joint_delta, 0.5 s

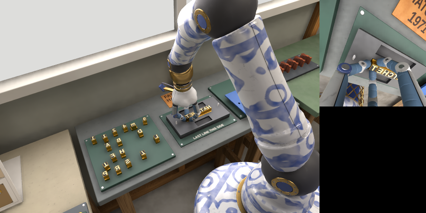R joints -5 29 -29 119 13 39 83, 414 -154 32, -7 -8 -99, -42 -90 10, 18, tips 0 -14 146, 17 9 146, -15 8 147. Torso joints 528. Base. Camera 89 346 665, 49 -53 -69, -78 -63 -6

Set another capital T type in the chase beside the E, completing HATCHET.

R501500500501501498499507t500495500i500501500m498502499 B500500500
